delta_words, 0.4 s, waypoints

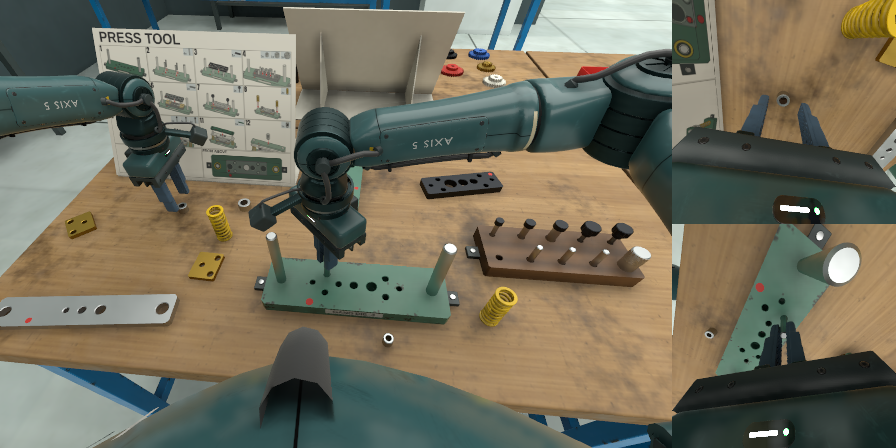R -14 403 292, -1 100 0, -64 0 77, 8. L -319 430 462, 0 100 0, -9 0 -100, 42. Base. Head -5 48. Camera 1322, 0 74 67, 100 0 0

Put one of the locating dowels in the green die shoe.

R down 10 close 8 B500500500
